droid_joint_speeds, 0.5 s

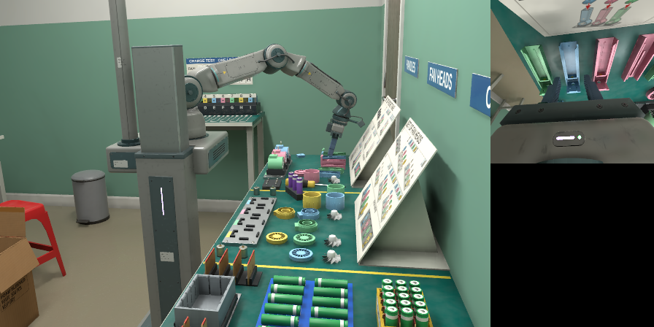R joints 49 70 -19 58 28 70 20, 424 -505 840, 0 27 -96, -100 1 1, 46. Torso joints 583. Base. Camera -1531 -552 1285, 95 20 -24, 20 -98 -4

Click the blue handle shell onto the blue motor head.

[0.00, 0.05, 0.01, 0.02, 0.01, -0.07, -0.01, 0.59, 0.000, 0.000, 0.000, 0.000]
